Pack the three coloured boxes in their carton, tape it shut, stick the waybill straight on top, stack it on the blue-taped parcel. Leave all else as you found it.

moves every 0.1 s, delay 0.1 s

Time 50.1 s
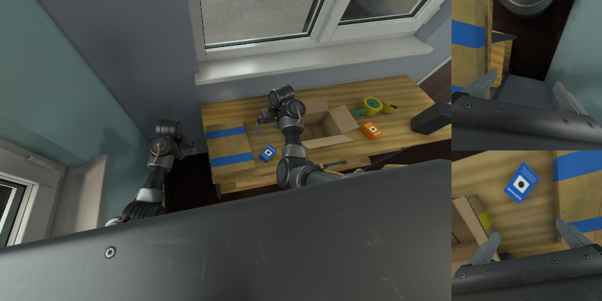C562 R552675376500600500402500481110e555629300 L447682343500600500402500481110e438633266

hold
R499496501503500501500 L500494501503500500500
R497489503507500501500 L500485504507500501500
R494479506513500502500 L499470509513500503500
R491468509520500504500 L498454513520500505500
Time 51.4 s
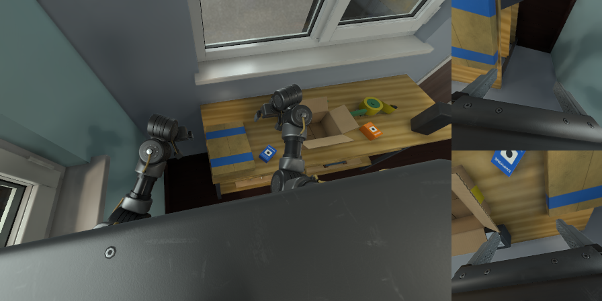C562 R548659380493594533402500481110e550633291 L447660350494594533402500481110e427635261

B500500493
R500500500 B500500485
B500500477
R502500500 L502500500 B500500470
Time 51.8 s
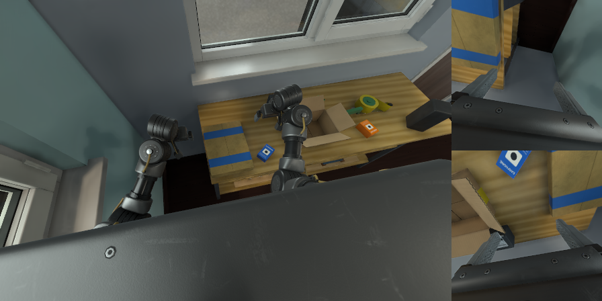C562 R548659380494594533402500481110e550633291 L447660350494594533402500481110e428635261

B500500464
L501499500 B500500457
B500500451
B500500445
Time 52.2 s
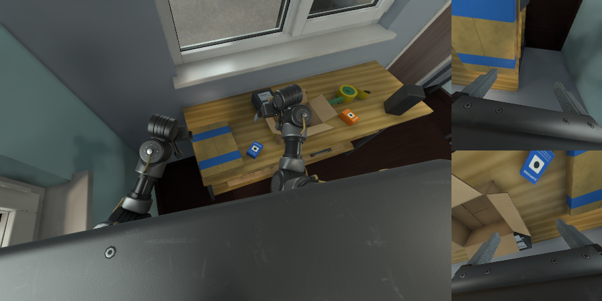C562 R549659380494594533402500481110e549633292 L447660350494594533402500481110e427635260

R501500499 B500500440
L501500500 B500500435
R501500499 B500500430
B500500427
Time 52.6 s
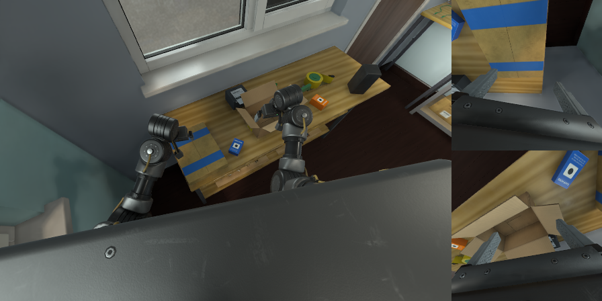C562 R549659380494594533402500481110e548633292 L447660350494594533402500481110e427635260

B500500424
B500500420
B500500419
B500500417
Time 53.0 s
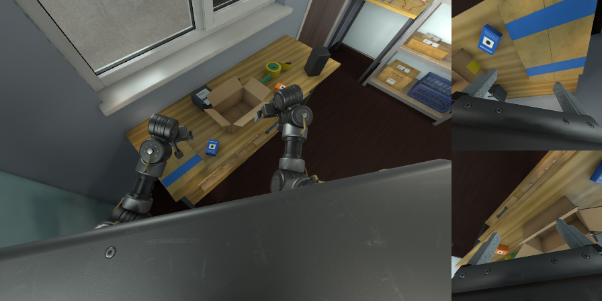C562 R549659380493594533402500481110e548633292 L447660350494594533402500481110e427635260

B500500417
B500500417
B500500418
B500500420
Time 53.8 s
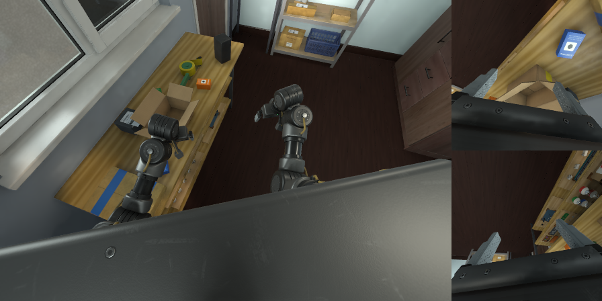C562 R549659380493594533402500481110e548633292 L447660350494594533402500481110e427635260

B500500435
B500500440
B500500445
B500500451
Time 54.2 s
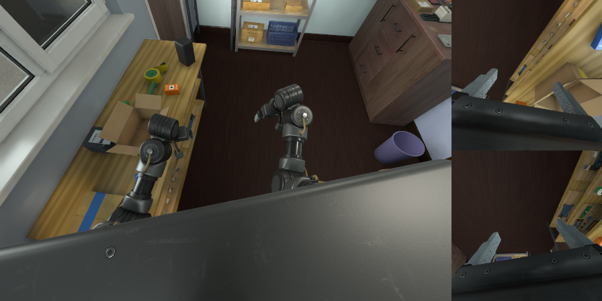C562 R549659380493594533402500481110e548633292 L447660350494594533402500481110e427635260

B500500458
R499500500 B500500465
B500500471
B500500478
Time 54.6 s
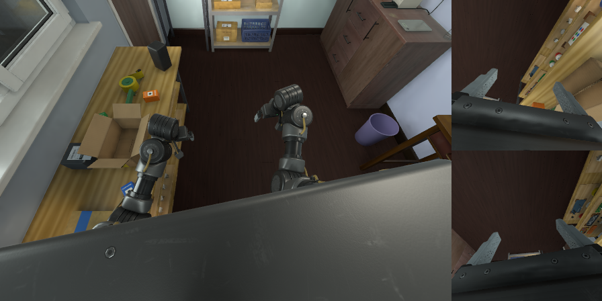C562 R548659380493594533402500481110e549633291 L447660350494594533402500481110e427635261

L499500500 B500500486
R498499500 L498500499 B500500493
B502500498
B509500500
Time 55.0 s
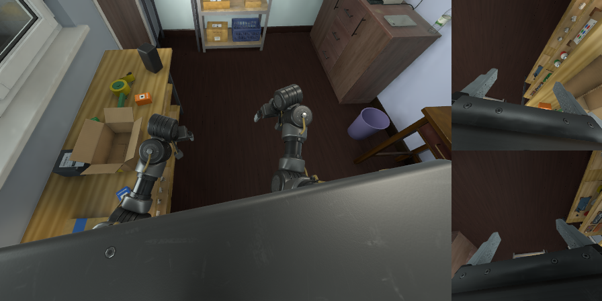C562 R548659380493594533402500481110e550633291 L447660350494594533402500481110e427635262

R500500501 B518500500
R500502503 B528500500
R500503504 B536500500
B543500500
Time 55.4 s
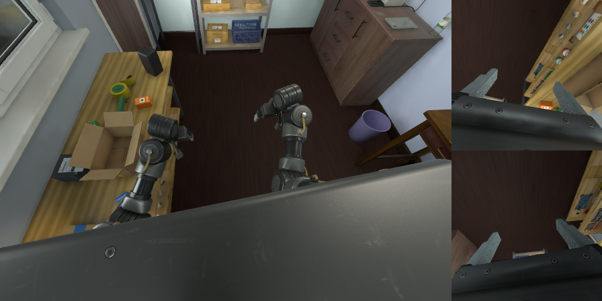C561 R548659381493594534402500481110e550633290 L447659350494594534402500481110e428635261

B550500500
B557500500
B561500500
B565500500
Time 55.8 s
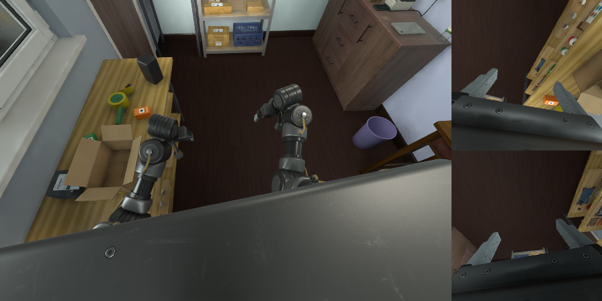C561 R548659381493594534402500481110e551633288 L447660350494594534402500481110e428635259

B567500500
B570500500
B568500499
B567500499
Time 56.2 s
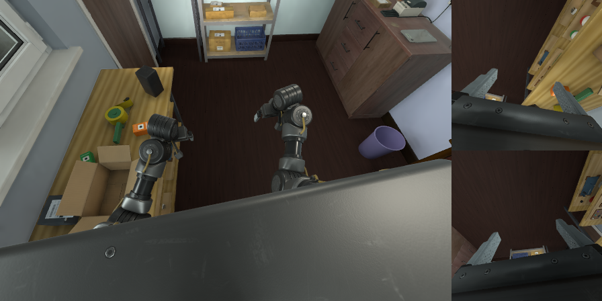C562 R548659380493594533402500481110e551633287 L447660349494594533402500481110e428635258

B565500500
B561500500
B556500500
B552500500
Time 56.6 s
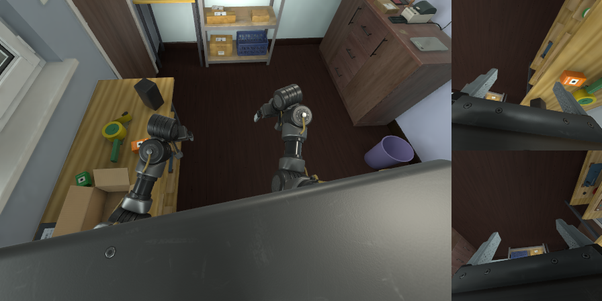C562 R548659380494594533402500481110e551633287 L447660349494594533402500481110e428635258

B544500500
B536500499
B528500499
B520500500
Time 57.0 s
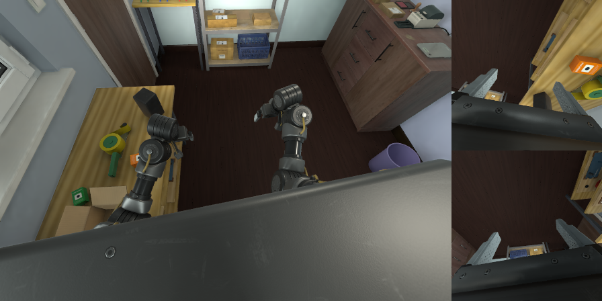C562 R548660380494594533402500481110e551633288 L447660349494594533402500481110e428635259

B512500500
B503500501
B500500505
B499500512
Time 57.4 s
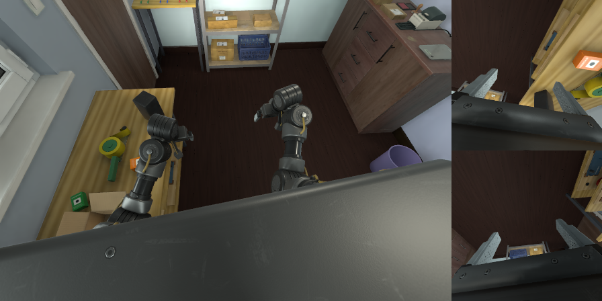C562 R548659380494594533402500481110e550633290 L447660349494594533402500481110e428635261

B500500520
B500500526
B500500532
R498500501 L499500500 B500500538
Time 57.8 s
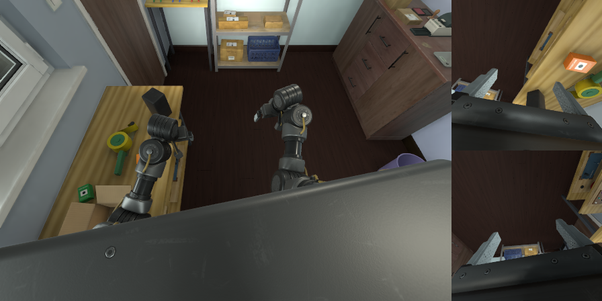C562 R548659380493594533402500481110e551633290 L447660349494594533402500481110e428635262

B500500544
L499499499 B500500549
B500500555
B500500559
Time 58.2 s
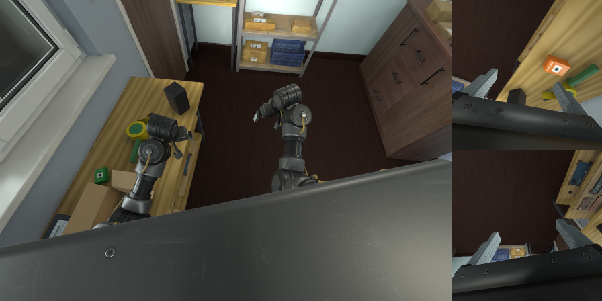C562 R548659381493594533402500481110e551633290 L446660350494594533402500481110e428635263

R499500500 B500500564
L499500499 B500500568
B500500572
B500500576
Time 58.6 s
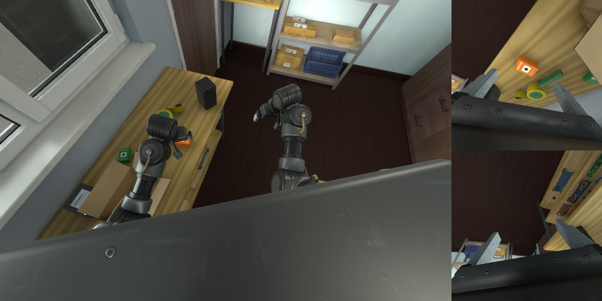C562 R548659380493594533402500481110e552633289 L446660349494594533402500481110e429635264

B500500577
B500500580
R500500500 B500500583
B500500584
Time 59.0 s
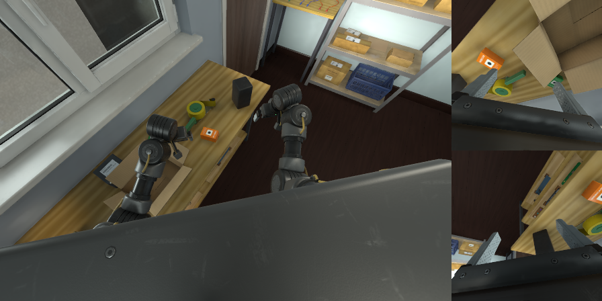C562 R548659380493594533402500481110e552633289 L446660349494594533402500481110e429635264

B500500585
B500500584
B500500584
B500500582
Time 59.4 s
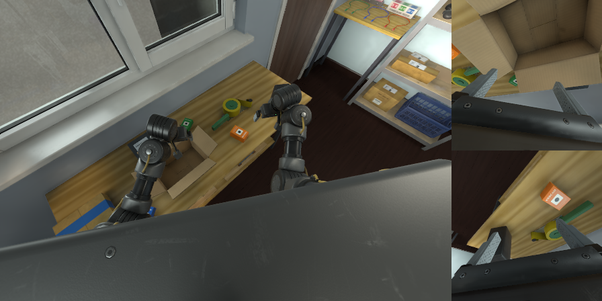C562 R548659380494594533402500481110e552633289 L446660349494594533402500481110e429635264

B500500581
B500500580
B500500576
B500500574
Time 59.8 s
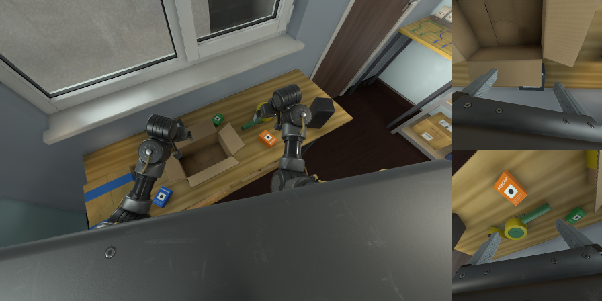C562 R548659380494594533402500481110e552633289 L446660349494594533402500481110e429635264

B500500570
B500500567
B500500561
B500500556
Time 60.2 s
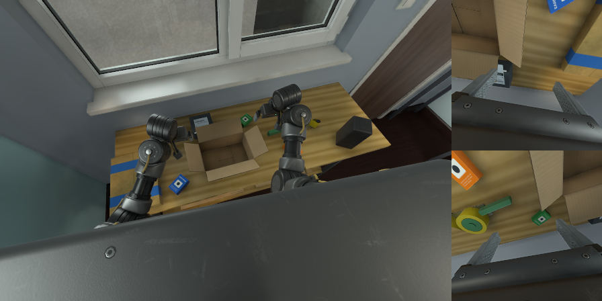C562 R548659381494594533402500481110e552633290 L446660349494594533402500481110e429635263

L501500500 B500500553
B500500547
R501500499 B500500542
B500500534
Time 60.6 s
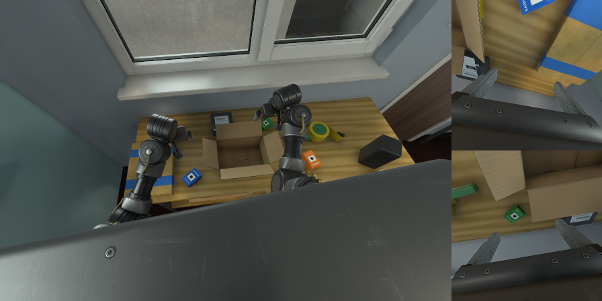C562 R548659381494594533402500481110e551633290 L446660349494594533402500481110e428635263

L501499500 B500500528
R501500500 B500500522
B500500516
R502500500 L501500501 B500500510
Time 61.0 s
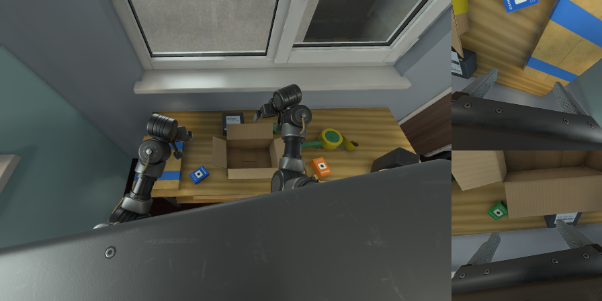C562 R548659380494594533402500481110e551633291 L447660349494594533402500481110e428635262

hold
L501500500
hold
hold
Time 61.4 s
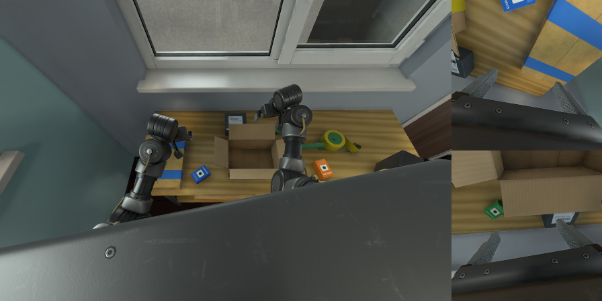C562 R548659380494594533402500481110e550633291 L447660350494594533402500481110e428635262

hold
R499499502501500498500 L500498501502507505479
R498499504502501495500 L500495503503515511500
R497499507503502491500 L500492505505524517500
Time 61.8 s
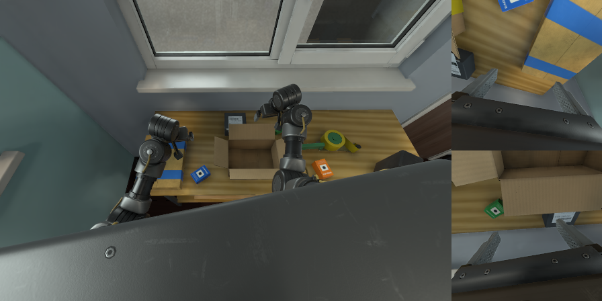C562 R548659381496594534402502481110e551633291 L447659350491593536401496488103e426635262

R495499509505503488500 L501490507507531522500
R493498512507503484500 L502491506507536525500
R493497514509503482500 L502493503506537525500
R496495515511501481500 L502496500504537524500
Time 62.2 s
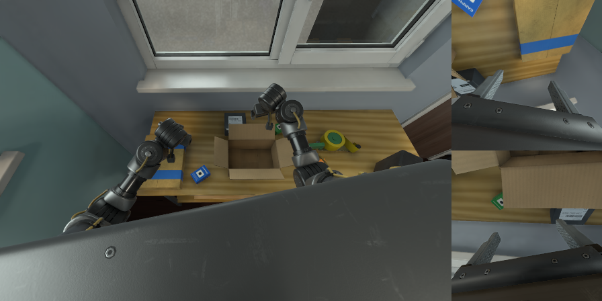C562 R545658385516590542404524486110e569631296 L447655352482584550412463530089e412631267

R501492515513499483500 L503500497502536524500
R508488514515494487500 L502504492501537524500
R514486512516490492500 L501506489500537524500
R519484508515487497500 L499509485498537524500
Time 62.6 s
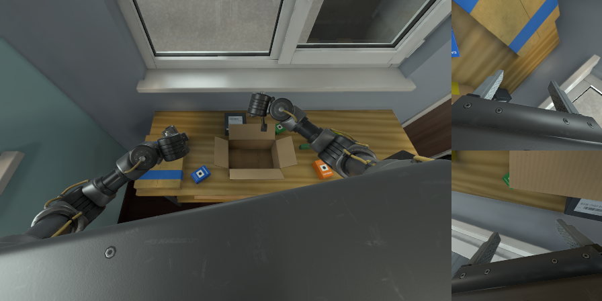C562 R548655391533573560413547490110e589617311 L448656350483576563458437565089e396622272

R523484506512484501500 L498510483496537524500
R525486503509483504500 L496512481495537523500
R525487501506484506500 L495513479494538522500
R525489500503485508500e546458490 L493514478494538522500
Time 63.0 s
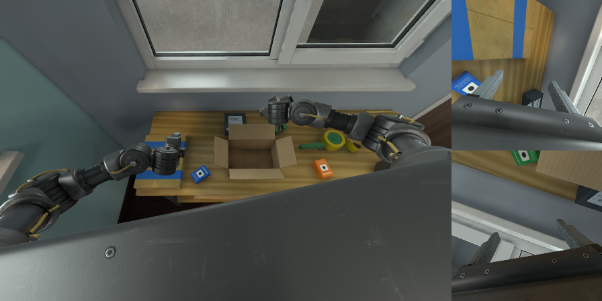C562 R557649393517562576415549480110e611598317 L447660343492575566520436575089e383610278

R525490500500485508500e541465484 L493513477493538522500
R526493500495487508500e533471483 L495509479493538521500e485470514
R525496500490489508500e525474487 L499506479493540519500e488472512
R523500501485493506500e513477498 L503502483494540517500
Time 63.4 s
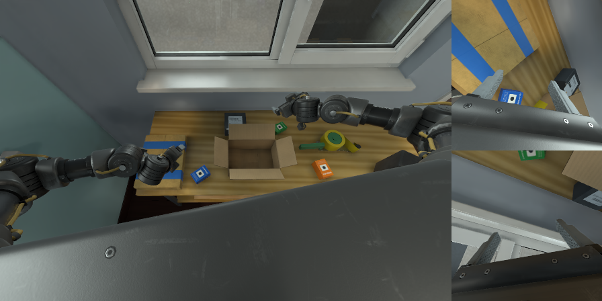C562 R568646393495565576416538462110e629582312 L445665334504580560575458552089e374596285

R518504502480496504500 L507499485494541516500
R514506502477500503500 L512493489496542515500
R510508502477502502500 L517489491497543513500
R507508501477503500500 L522485492498542511500
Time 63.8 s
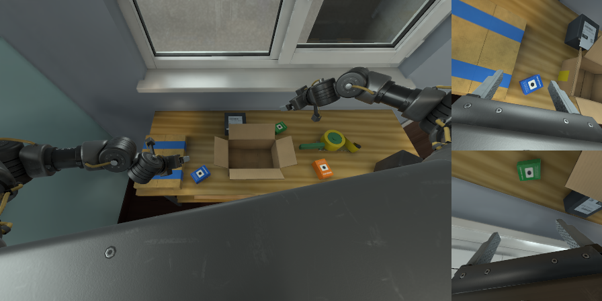C562 R575647394487583554415519450110e631574314 L448663328517586548598481499089e372586290

R506507501478503499500 L524482493500543510500
R505506501480503499500 L525480492501543509500e512473523
R503506501483503499500 L523480492501542509500
R501504500488502499500 L517483493501534507500
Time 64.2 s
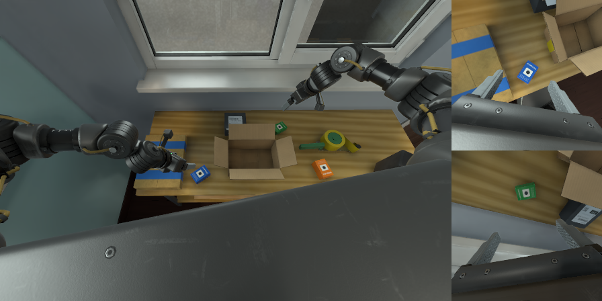C562 R578650394489595528413504450110e621572325 L458656324530590533581495441089e376576299

R501502500492502499500 L511488494501524505500
L505493496500513503500
R500500499 L502497498
hold
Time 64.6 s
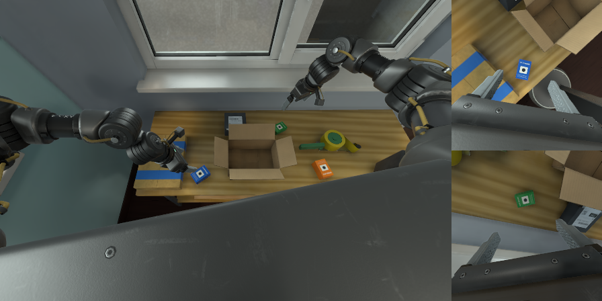C562 R578651394490598518412500452110e614571330 L462651322532592524559500419089e380569305

hold
hold
hold
R500501500 L500502500
R500505500e500504500 L500506500e499506499
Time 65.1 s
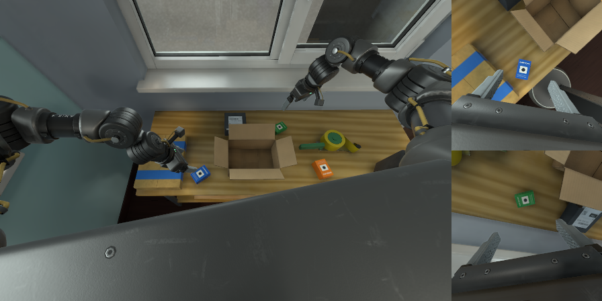C562 R578651394490598518412500452110e614571330 L462651322532592524559500419089e380569305

R500512500e500511500 L500512500e499513499
R500519500e500517500 L500519500e499519499
R500524500e500521500 L500523500e499522499
R500523500e500521500 L500523500e499522499
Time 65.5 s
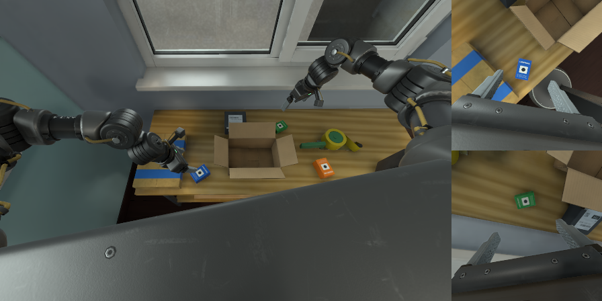C562 R578652394490598519412500452110e614572330 L462653322532592524559500420089e380570305

R500521500e500520500 L500521500e499520499
R499518500e500518500 L500518500e499518500
R499517499e501518500 L500517499e499518500
R500518500e501519500 L500518500e499519500
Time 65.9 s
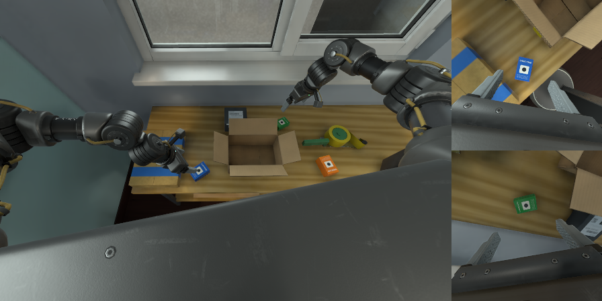C562 R578654394490598518412500452110e614572330 L462654322532592524559500420089e380571304

R501519500e500520500 L500520500e500520500
R500519500e500520500 L500519500e500519500
R499519500e500520500 L500519500e500518500
R500518500e500519500 L500517500e499517500
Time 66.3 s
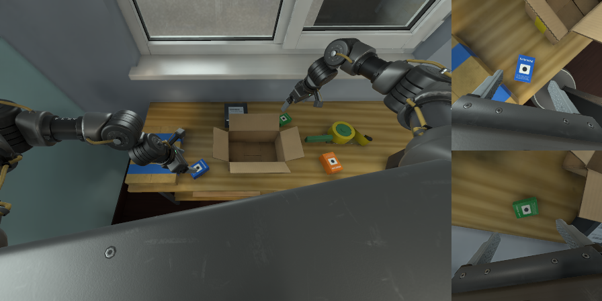C562 R578653394490598518412500452110e614572330 L462653322532592524559500420089e380571304

R500517500e500518500 L500517500e500518500
R500517500e501517500 L500517500e500517500
R500519499e501519500 L500519499e500519500
R500519500e501519500 L500519500e499519500
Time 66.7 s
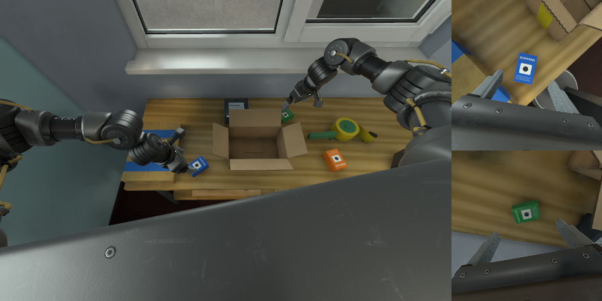C562 R578653394490598518412500452110e614572330 L462653322532592524559500420089e380570304

R500517500e501519500 L500518500e499518501
R500511500e501515500 L500512500e500513502
R500505500 Le501506502
hold
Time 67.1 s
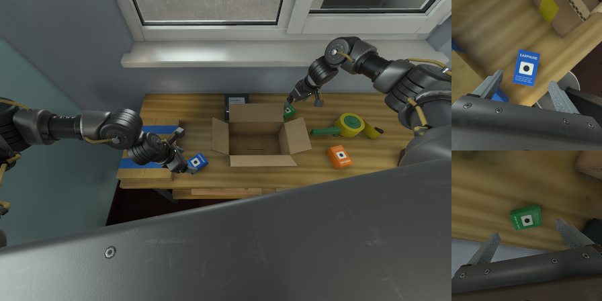C562 R578652394490598518412500452110e614571330 L462652322532592524559500420089e380569305

hold
hold
hold
L502507502
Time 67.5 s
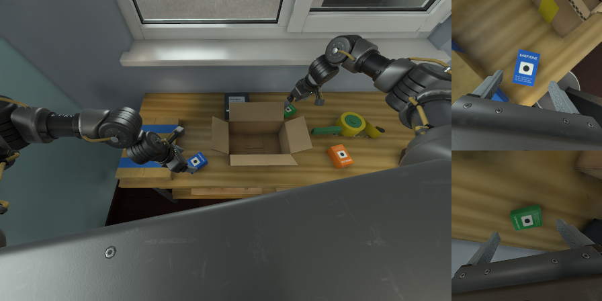C562 R578651394490598519412500452110e614571330 L462651322532592524559500420089e380569305

L504513503
L506521505
L508526506501500499500
L509527506
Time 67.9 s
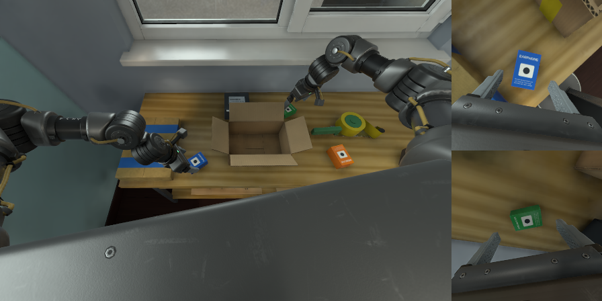C562 R578651394490598518412500452110e614571330 L464656324532592524559500420089e382573305

L508524506
L506518505
L505514503
L503508502
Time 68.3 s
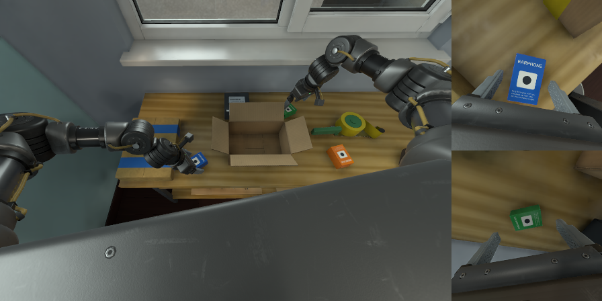C562 R578651394490598518412500452110e614571330 L467666326533591524559500420089e385581304

hold
hold
L500500499500499500463
hold
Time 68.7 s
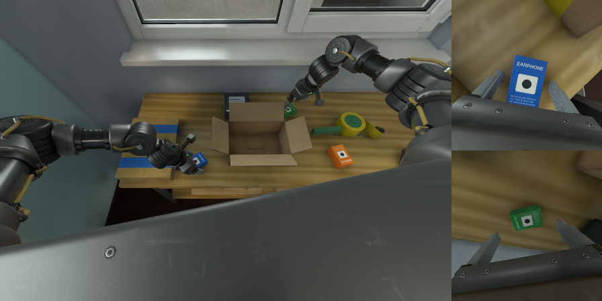C562 R578651394490598518412500452110e614571330 L468668327533591524559500420089e386582304

L500500500500500500500
hold
hold
hold
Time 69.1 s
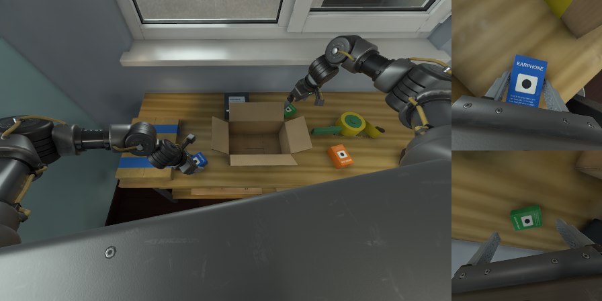C562 R578651394490598518412500452110e614571330 L468668327533591525560500420056e386582304

L499498499
L497492497
L494482495500500500497e492485502
L490470492e488475503
